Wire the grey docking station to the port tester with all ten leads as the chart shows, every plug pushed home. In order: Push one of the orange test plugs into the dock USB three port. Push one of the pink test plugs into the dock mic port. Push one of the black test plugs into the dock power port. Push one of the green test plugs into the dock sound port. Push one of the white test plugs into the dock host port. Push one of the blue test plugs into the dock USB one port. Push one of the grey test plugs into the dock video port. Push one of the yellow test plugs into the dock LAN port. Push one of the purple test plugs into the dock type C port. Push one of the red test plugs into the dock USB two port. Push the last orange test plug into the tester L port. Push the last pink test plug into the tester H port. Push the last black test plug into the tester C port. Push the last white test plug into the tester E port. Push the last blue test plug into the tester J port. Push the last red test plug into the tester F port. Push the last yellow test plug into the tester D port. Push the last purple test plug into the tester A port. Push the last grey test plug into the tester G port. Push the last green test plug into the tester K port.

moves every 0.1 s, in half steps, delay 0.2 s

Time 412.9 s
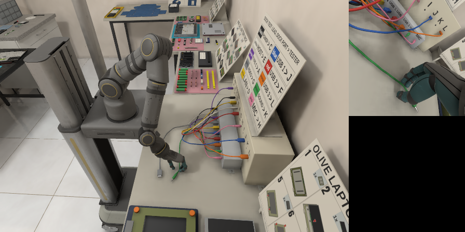C542 R499691378499600495598500479018t513524604i520554605m505555605e487576419

R466460491500480500500
R448470488500472500500
R440476488500468500500
R439480489502470499500
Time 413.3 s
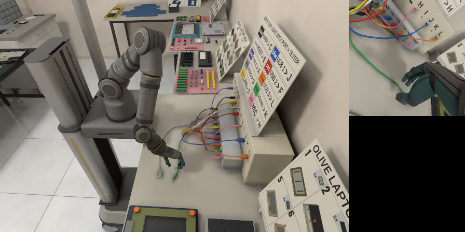C542 R495684378499600495599500486027t512520604i520559605m505559605e482571420

R447484491502474499500
R465490494501484502500
R483494496501492502500
hold
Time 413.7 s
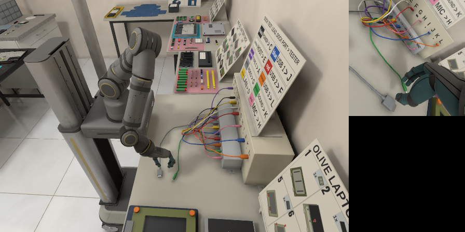C542 R485681376501600495600499503027t512519604i520559605m505559605e479570415

hold
hold
R492524498
R482546497498502501500
R480562499
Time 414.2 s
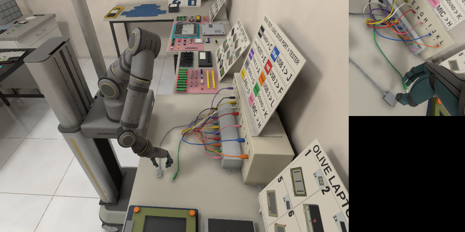C542 R484680376501600495600500505027t512519604i520559605m505559605e478570414

R487560499
R496544500
hold
R500506500
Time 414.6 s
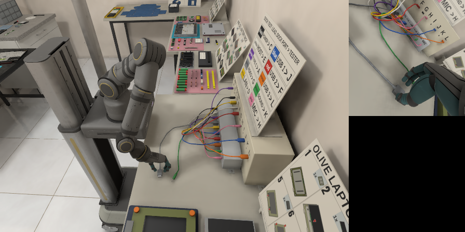C542 R481690375500600495600500505027t512519604i520559605m505559605e483579406

Rt500503500i500499500m500498500
Rt500505500i500497500m500496500
Rm500496500
Ri500496500m500495500
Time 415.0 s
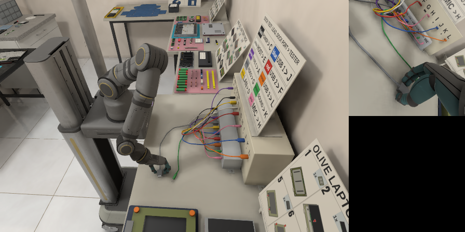C542 R481691375500600495600500504027t512520604i520559605m505558605e484579406

Rt500505500i500497500m500495500
Ri500496500m500495500
Rt501505500m500497500
Rt501500500i500496501m500501500
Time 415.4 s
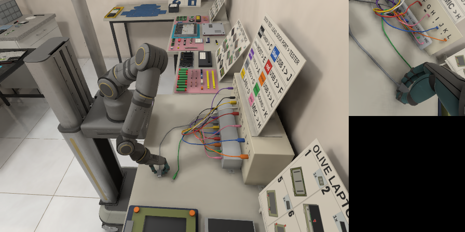C542 R481691375500600495600500504020t512521605i520556605m505553605e484579406

Ri500496500
Ri500495500
Rt501508498i500499499m500497499
Rt501516496i499496498m500493497
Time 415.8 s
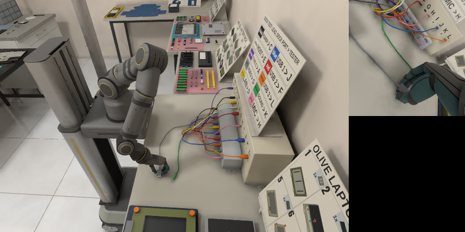C542 R481691375500600495600500504019t512521605i520552606m505553606e484579406

Rt502522493i499493497m500491496
Ri499491497m499491496
hold
hold
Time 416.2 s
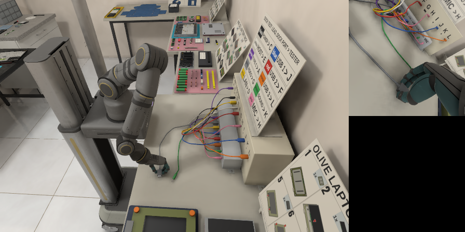C542 R481691375500600495600500504015t512524604i520552605m506552605e484579406

R500476500500494500500
R503448501500488500500
R509422504500482500500
R517416508500480500500
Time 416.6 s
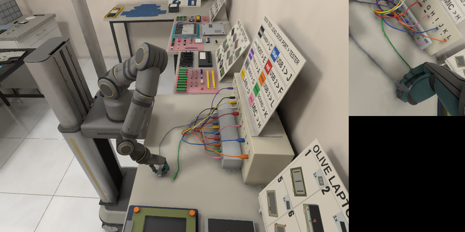C542 R481689375500600495600500506015t513524604i520552605m505552605e483579406

R531426516500472500500
R547440522500464500500e479462552
R565452532501458502500
R579454538501454502500
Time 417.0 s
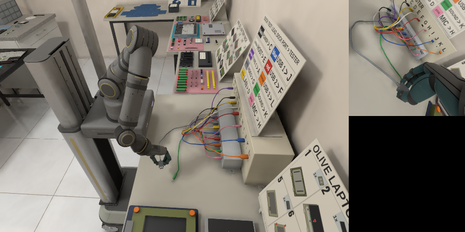C542 R484676377501600494598500520015t513524604i520552605m505552605e477568414

R588454541500454500500
R591454542502452499500
R592454543502452499500
R590454544500452500500
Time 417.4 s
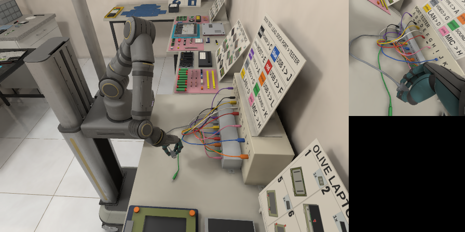C542 R499667384502600495588500548015t513524604i520552605m505552605e474563424

R588458545500452500500e510504527
R586460545500452500500e518510524
R583466544502452499500
R582472547502452499500
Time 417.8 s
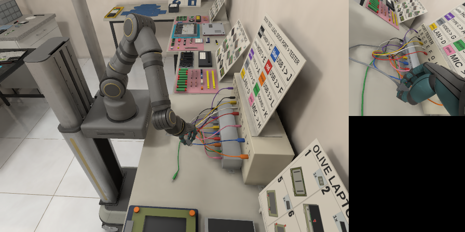C542 R513660391503600496573501569015t513524604i520552605m505552605e474562428

R588478555500454500500
R596482564500454500500
R599488572500452500500
R597496573502452499500e547544518
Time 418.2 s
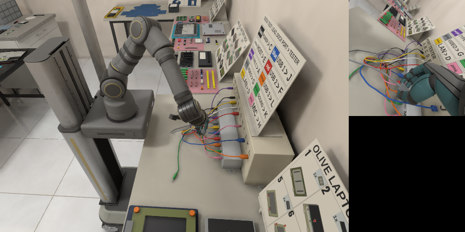C542 R528655400504600497550501586015t513524604i520552605m505552605e478566431

R591502572502452499500
R587504570502454499500
R579510556502462499500
R571516540501474497500t501519494i498490497m500490496
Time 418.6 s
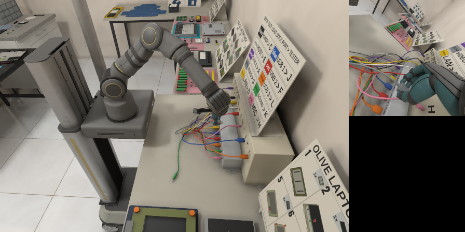C542 R544655412504600498524501597015t513524604i520552605m505552605e486573434

R565524520499486498500
R558528508
R540522500
R521512499
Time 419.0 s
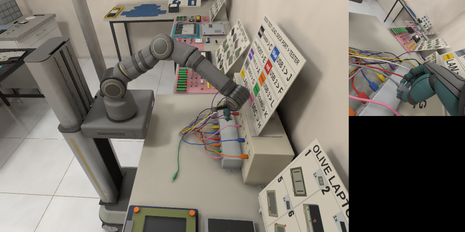C542 R557658419504600499508501600015t512524604i520551605m505551605e493582433

hold
hold
hold
R503500498504490502500
R508502497507482503500
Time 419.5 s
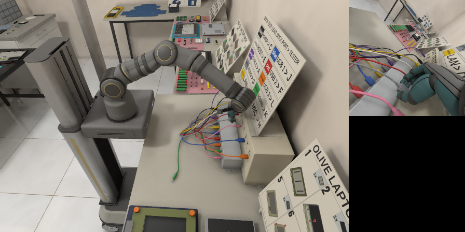C542 R560660419505600499508501600015t512524604i520551605m505551605e496587431

R514502496507482503500
R514500496
R513500499
R512500497
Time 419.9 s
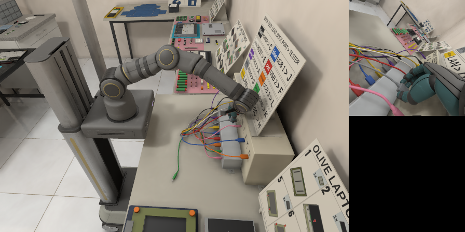C542 R562660419503600502500498600015t512524604i520551605m505551605e498591429

R507500493
R505500490499504498500
R504500495499508498500
R506500501499510498500
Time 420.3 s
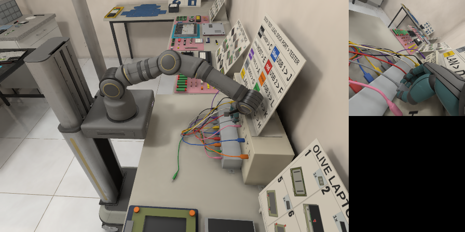C542 R564660419503600503499498600015t512524604i520551605m505552605e499594427

R507500503501512497500
R510502501501510497500
hold
R508500497500504500500
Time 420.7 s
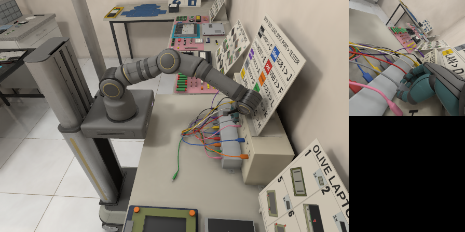C542 R564660419504600502504498600015t513524604i520551605m505552605e498592427

hold
hold
hold
R508500497499500498500t502526490i497486494m499486493
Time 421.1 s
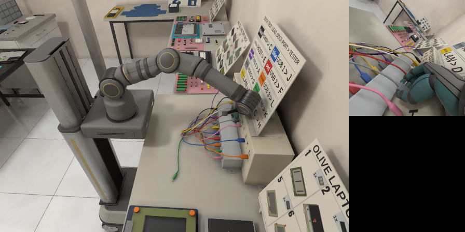C542 R564660419504600502506497600015t513524604i520552605m505552605e498592427

R512500497500498496500t502527489i497485494m499485493
R514500496500496496500t502527488i497484493
R516502495500496496500m500485492
R517502494
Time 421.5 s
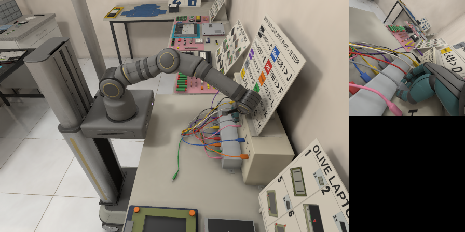C542 R565660419505600502506498600014t514525604i519552605m504552605e498593427

R519502493t499526489
R519500493
R519500493t499527488i499484494m498486493
hold
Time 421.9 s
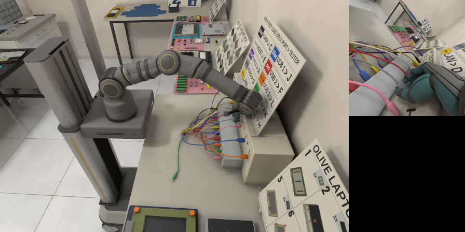C542 R566660419506600502504497600014t517526604i519553605m507552605e499595426

hold
hold
hold
R504502500499506503500
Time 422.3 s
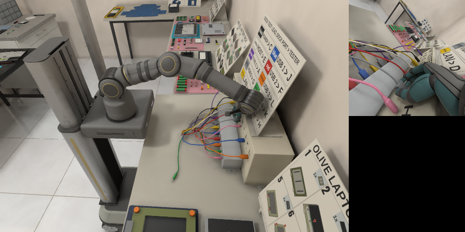C542 R567660419506600502504497600014t517526604i522553606m507552605e499595426

R498502501500512507500t499521492i496488496m498489495
R497502502t500507498i499496499m499496499
Rt501500500i501501500m500501500
Rt501499500i501502500m501501500
Rt501499500i501503500m501502500
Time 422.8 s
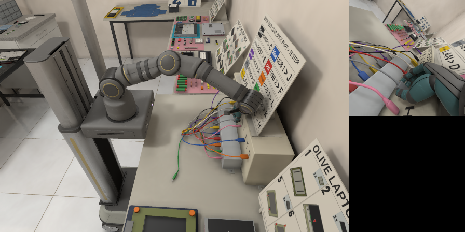C542 R566660419504600502508498600015t516525604i521553606m506553605e499594427

Rt501499500i500503500m500502500
Rt500496500i500506500m500506500
Rt498495500i499504500m499505500
Rt497497500i498502500m499505500
